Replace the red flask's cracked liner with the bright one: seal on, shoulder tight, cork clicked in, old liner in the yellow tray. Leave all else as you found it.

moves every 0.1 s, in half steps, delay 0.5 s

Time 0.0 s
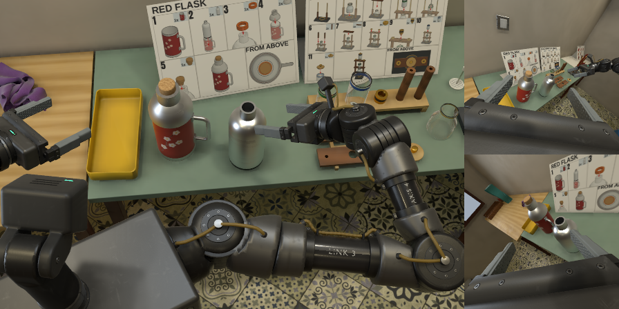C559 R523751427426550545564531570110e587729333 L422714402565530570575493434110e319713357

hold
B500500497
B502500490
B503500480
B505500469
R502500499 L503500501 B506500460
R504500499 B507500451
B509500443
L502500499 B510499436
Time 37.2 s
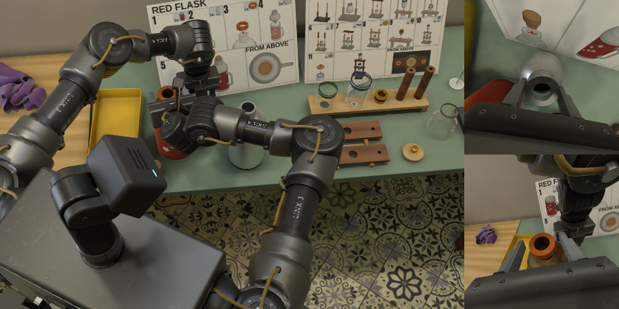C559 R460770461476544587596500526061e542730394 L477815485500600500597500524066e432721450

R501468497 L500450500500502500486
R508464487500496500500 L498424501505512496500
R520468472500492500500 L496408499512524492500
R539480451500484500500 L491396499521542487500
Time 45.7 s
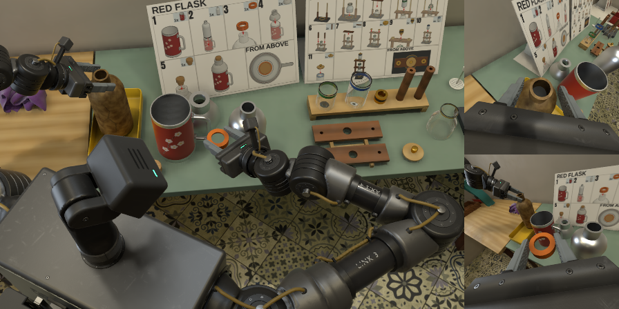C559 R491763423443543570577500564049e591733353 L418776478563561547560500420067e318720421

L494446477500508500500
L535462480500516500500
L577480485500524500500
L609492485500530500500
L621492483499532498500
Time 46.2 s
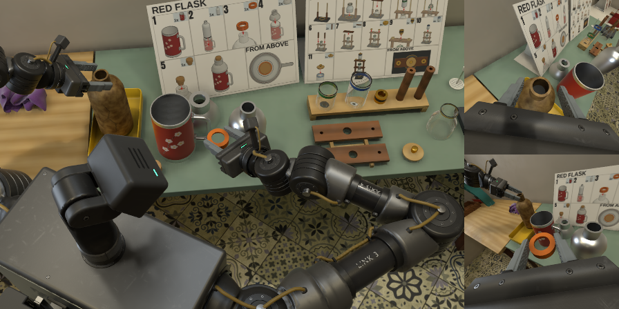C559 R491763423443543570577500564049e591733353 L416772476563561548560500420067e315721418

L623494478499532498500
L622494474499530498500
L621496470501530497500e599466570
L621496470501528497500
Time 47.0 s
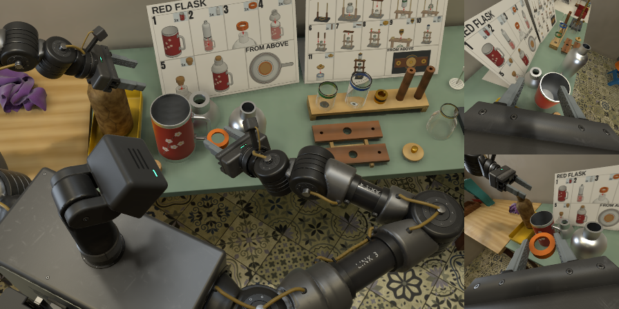C559 R491763422443543570577500564049e591733353 L449763467576561524530500405067e339708439

L615508466501532497500
L611510465499532498500
L588510473499528498500
L563506481499520498500
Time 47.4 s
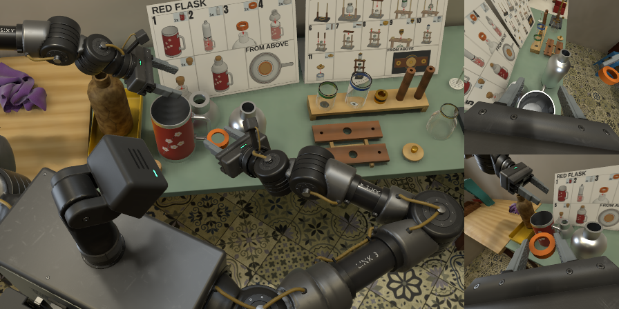C559 R491763423443543570577500564049e591733353 L470763461579560510513500401067e354705448

L530504490
hold
L500498500502500499500
hold
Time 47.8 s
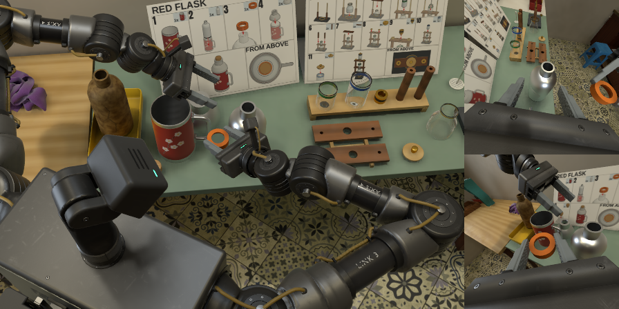C559 R491763423443543570577500564049e591733353 L493765455580559493491500400067e377705455

hold
hold
L514514497
L528530495e533512504
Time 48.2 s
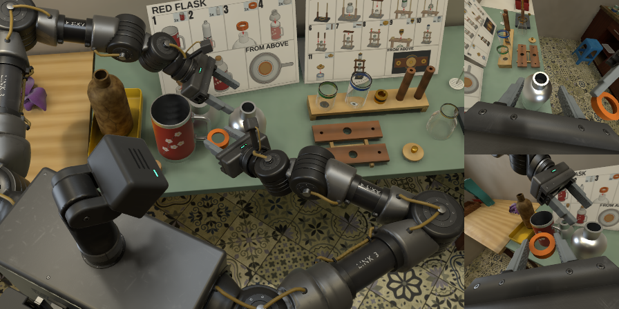C559 R491763423443543570577500564049e591733353 L502766452580559485482499402067e386707457

L540540493
L544542494
L540540493
L532530494
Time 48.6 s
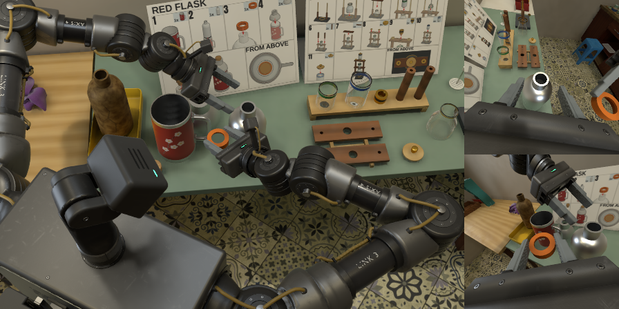C559 R491763423443543570577500564049e591733353 L502766452580559485482500402067e387707457

L518518496
hold
hold
L499500498500500500462
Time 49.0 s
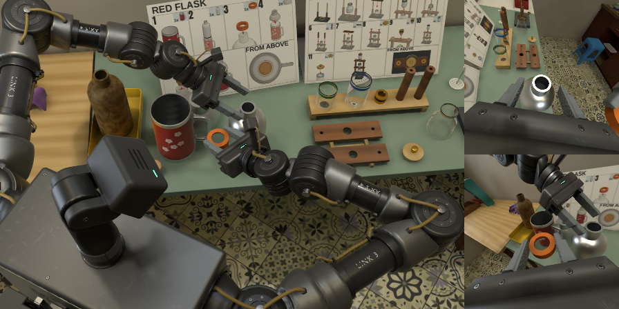C559 R491763423443543570577500564049e591733353 L509773451579559485482500402067e394710457

hold
hold
hold
hold
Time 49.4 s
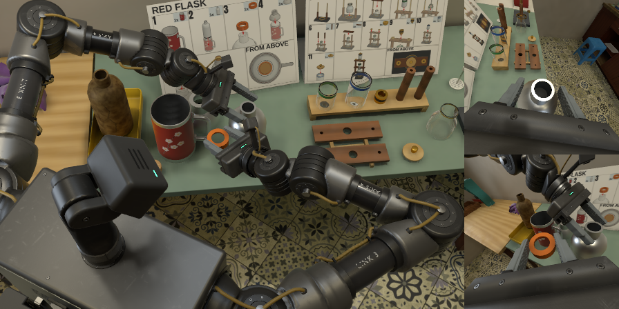C559 R491763423443543570577500564049e591733353 L513777451580559485482500402067e399713458

hold
L500496500
L500478500
L500454500
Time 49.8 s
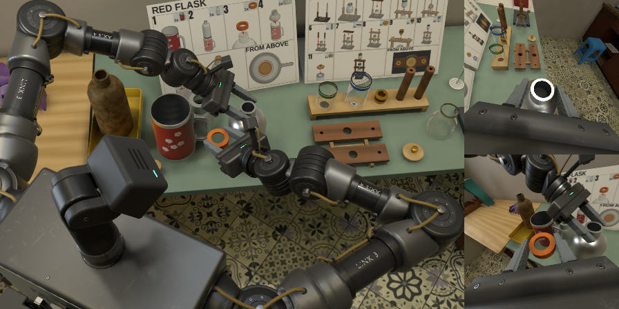C559 R491763423443543570577500564049e591733353 L513777450580559485482500402045e399713458

L496432501499498498500
L491420505499494498500
L483408512500488500500e471438489
L475400515502484499500e465430484
L466394513502480499500e456430481
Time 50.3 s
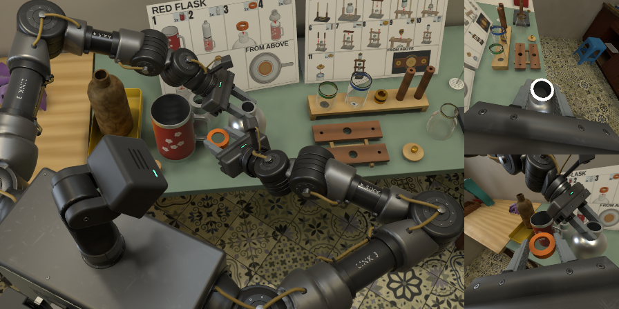C559 R491763423443543570577500564049e591733353 L513776450579559485482500402039e399713458

L458396512500476500500e448434477
L448400507499474498500e442436473
L439406506501474497500
L425418504502474499500
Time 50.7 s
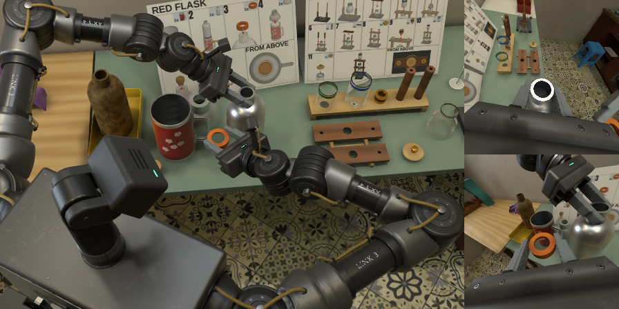C559 R491763423443543570577500564049e591733353 L511761452580559488486499401039e395703456

L414432508500472500500
L401452514500474500500
L393470519500478500500e402492465
L389488522500480500500e400506466
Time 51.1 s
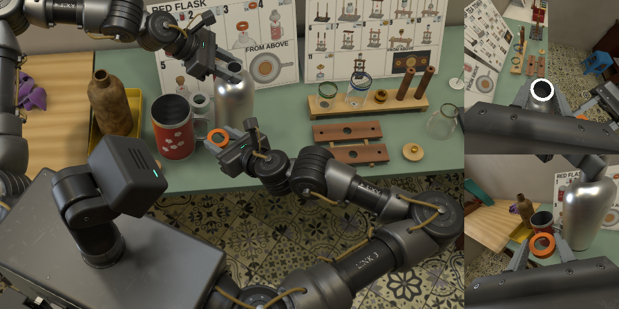C559 R491763423443543570577500564049e591733353 L503741454581559501502500400039e385689452

L396496522499482498500e407516468
L418502519500486500500
L441502513500490500500
L471502508
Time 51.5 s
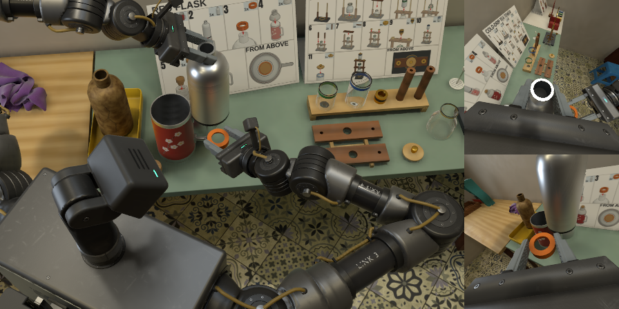C559 R491763422443543570577500564049e591733353 L487727455579559516520500402039e370681445

hold
hold
hold
hold
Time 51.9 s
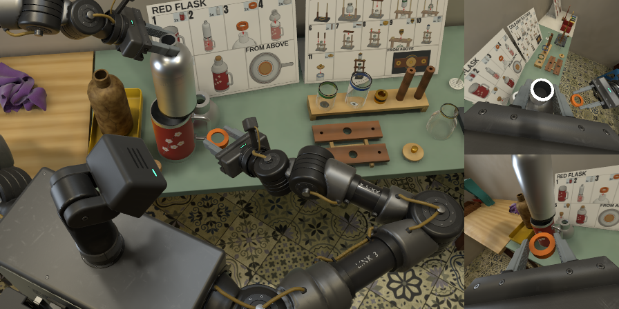C559 R490763423443543570577500564049e591733353 L467725460577559526532500405039e351683439

hold
hold
hold
L501512497
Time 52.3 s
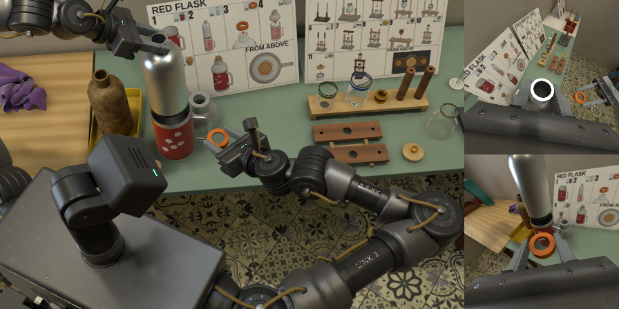C559 R491763423443543570577500564049e591733353 L463726461576559527534500406039e348685438

L501526496
L501538496
L499544498
L499554498
L499562498
L499578498e503538516
L497592499e504546518
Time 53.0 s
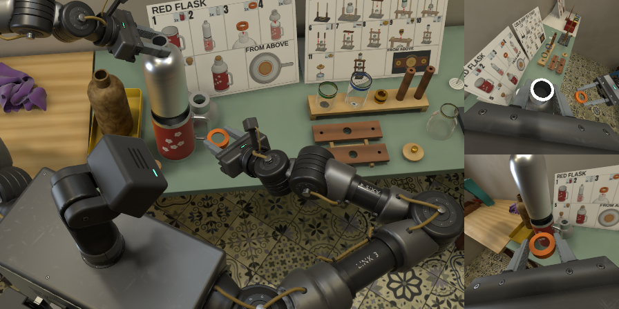C559 R491763423443543570577500564049e591733353 L463728460576559527534500406039e348686438

L497600499e504556520
L498600501e504560520
L497596499e506560517
L497586499e503558514
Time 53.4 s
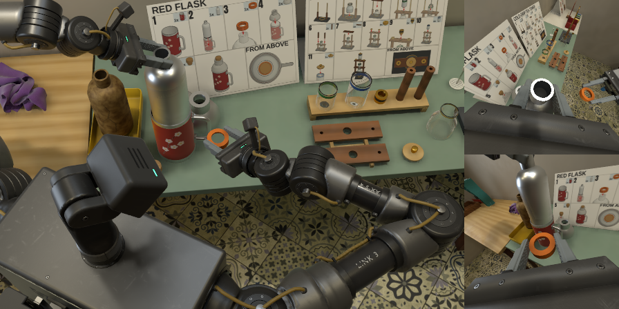C559 R491763423443543570577500564049e591733353 L463739460576559527534500406039e349692441

L497562499e501542508
L497540499e504524505
L499526498
L501518497
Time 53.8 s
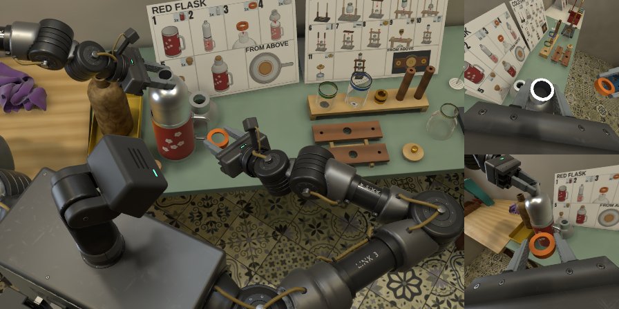C559 R491763423443543570577500564049e591733353 L463758460576558528534500406039e349703445

L499510498
hold
hold
hold
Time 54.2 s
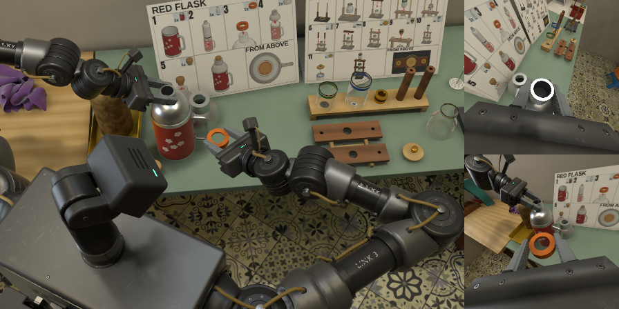C559 R491763423443543570577500564049e591733353 L463772460576559527534500406039e350712447

hold
L502500499500500500529
L499498498
L486480496
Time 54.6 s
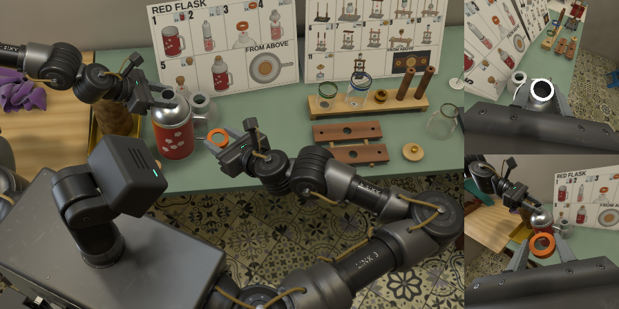C559 R491763423443543570577500564049e591733353 L463775460576559527534500406039e350713447

L474460492498500501528
L470450493497496503500
R496498501 L479452501492490509500
R487500517500502500500 L510468524483478518500
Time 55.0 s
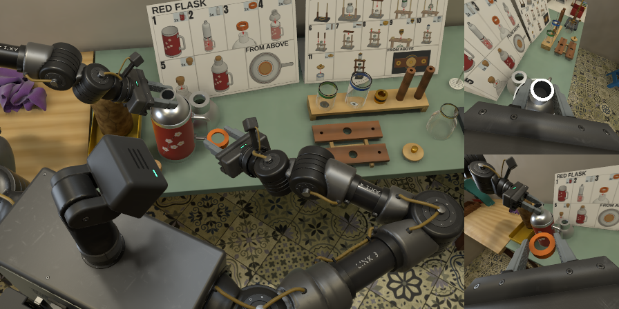C559 R491763423443543570577500564049e591733353 L463775460576559527534500406047e350713447

R472500535498506501500 L542488549473466528500e620404531
R457502554498510501500 L561514570465454535500e666404537
R448500566500512500500 L563536576462446538500
R441498568502512499500 L556558572460442539500
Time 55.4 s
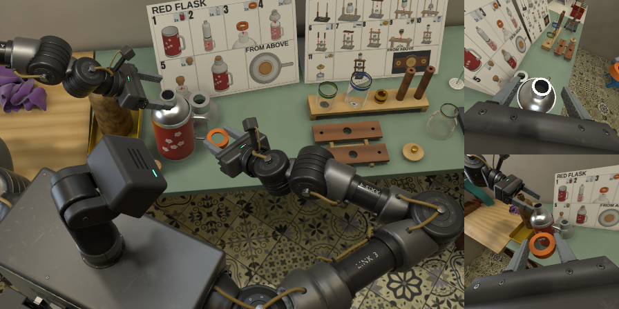C559 R490763423443543570577500564049e591733353 L458767459575560528535499406082e346710445

R440496566502514499500e429490577 L547576564460442537500
R440498566500514500500e427486573 L537592555459440535500
R441498568500512500500e420486565 L530602547461440534500
R443500568500512500500 L519612532462444532500
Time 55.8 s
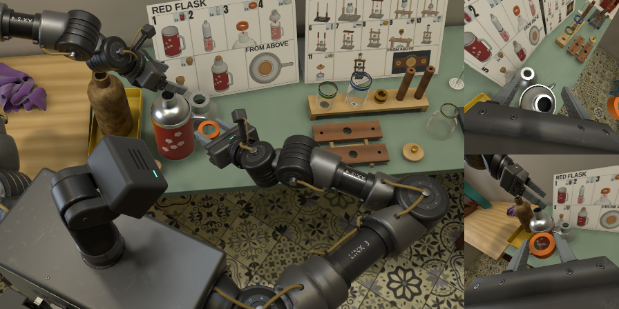C559 R484763430446544572580501560049e586732362 L466767469555578530558491419082e364694449

R446500565500512500500 L511612520465448529500
R456500551500510500500 L505594509473458520500
R468502536 L503566503482470515500
R481506525502504499500 L500534500490486508500
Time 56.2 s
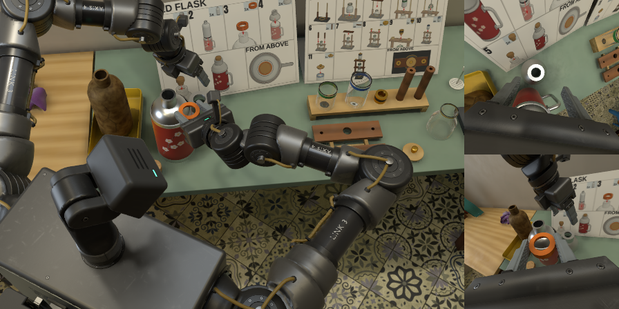C559 R471763445453544577585500552049e568730380 L475784483519596519589490456082e407695453

R487510519
R489512518 L500502500500500500500
R491512516
R493508511
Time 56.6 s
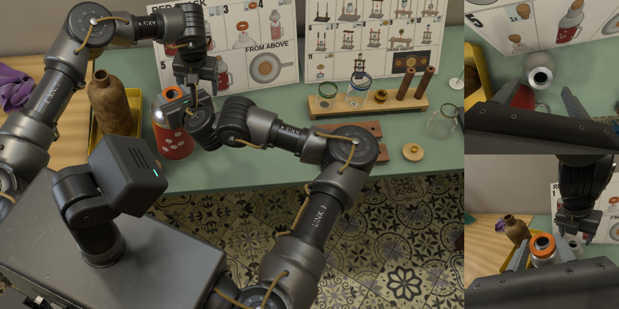C559 R462763456458544579588500547049e555730388 L477803486501600501599499485082e428711451

hold
hold
R502498499
hold
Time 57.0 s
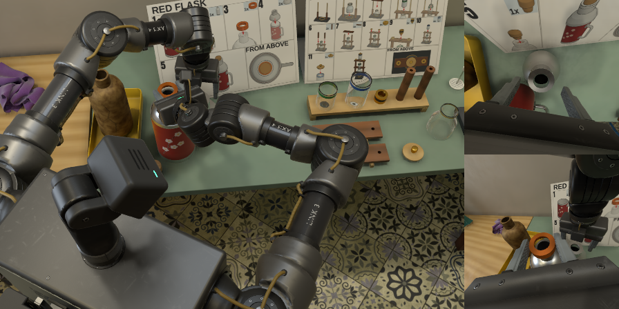C559 R459765460459543580589500546049e553732390 L477804485500600500599500487082e430713450

hold
hold
hold
R500506500
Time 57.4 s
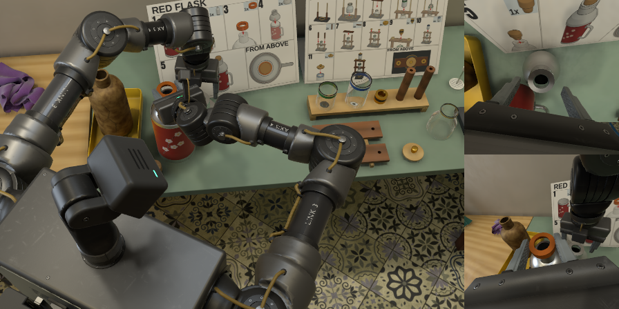C559 R459766461458543580589500546049e552733390 L477804485500600500599500487082e430713450

R500514500
R500518500
R502516499
R502514499
R499514498
hold
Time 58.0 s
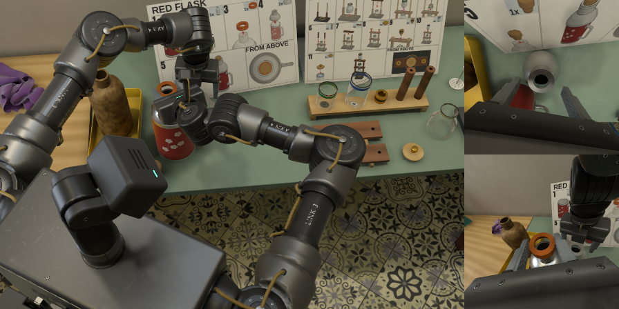C559 R459766461458543580589500546049e552733390 L477804485500600500599500487082e430713450

hold
R500502500
hold
hold
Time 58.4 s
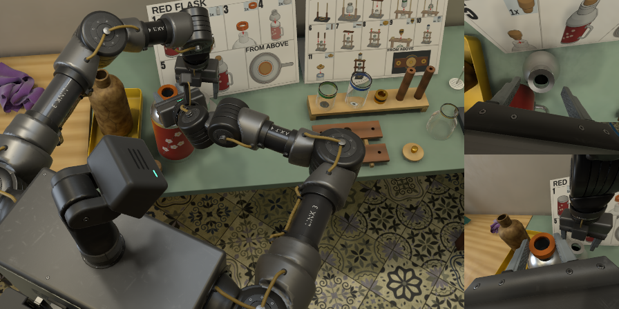C559 R459769461458543580589500546049e552735389 L477804486500600500599500487082e430713450

R500502500500500500527
hold
hold
hold
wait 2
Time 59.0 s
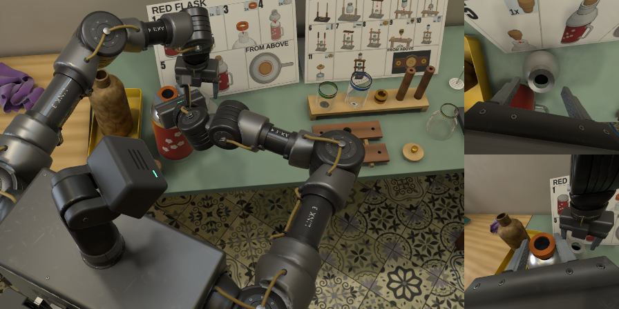C559 R459770461458543580589500546049e552736389 L477804485500600500599500487082e430713450

R503490491
R511472477
R523462463498500501464
R531468454497500499500
R544498454495502497500
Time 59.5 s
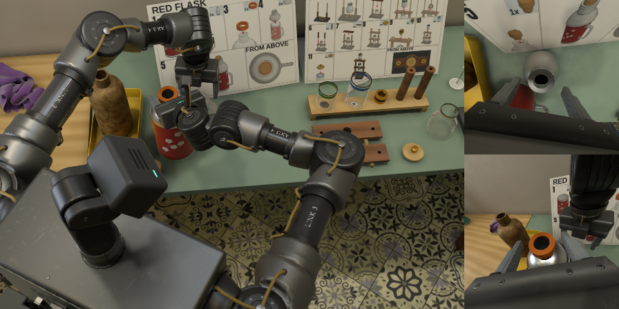C559 R459771461458543580589500546076e552737389 L477804485500600500599500487082e430713450

R554544461490502495500e544506473
R564580470487504494500e547536465 L500500500
R570596481488504496500e549552456
R570602487490504495500
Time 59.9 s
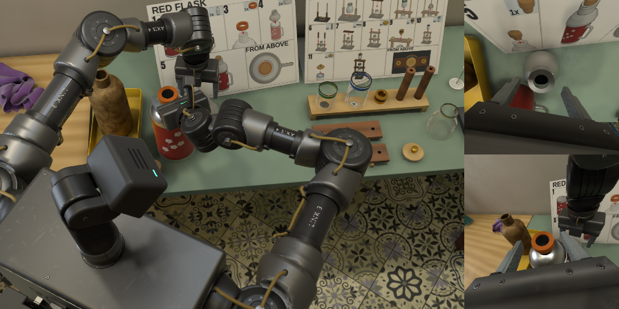C559 R462766455458544580589500546068e555733388 L477805486500600500599500487082e430713450

R569602492490502495500
R559590493492502494500
R545570496494502496500
R526544496
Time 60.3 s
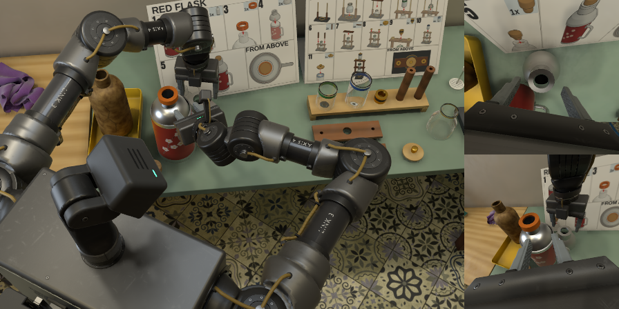C559 R473775448461550578590500544040e563734383 L477804485500600500599500487082e430713450

hold
R502504499498500501500
hold
hold
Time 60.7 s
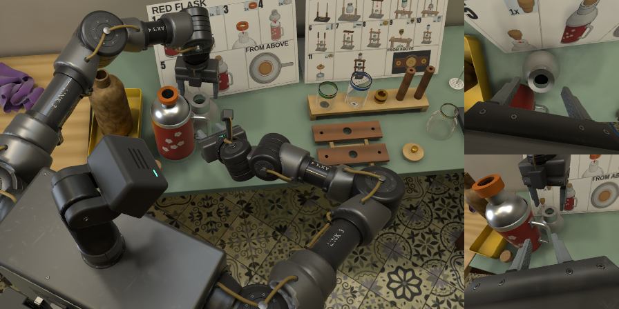C559 R487795447465556575591500543040e573748372 L477804485500600500599500487082e430713450

R494508515500498500500 L500514500
R490516527500496500500 L500528500
R485524537500494500500 L500542500
R484526539500492500500 L498544501
